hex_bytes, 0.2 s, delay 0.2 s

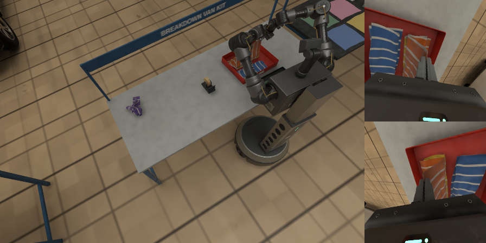R 565 1201 1362, -20 93 31, 50 37 -78, 2. L 379 1204 1244, -20 93 31, -50 -37 78, 2. Base. Camera 1407, -8 89 45, 100 9 0

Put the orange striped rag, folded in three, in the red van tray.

8097848F57DA80A7FEF977FC87E8F381A7F97FEFF2800800800
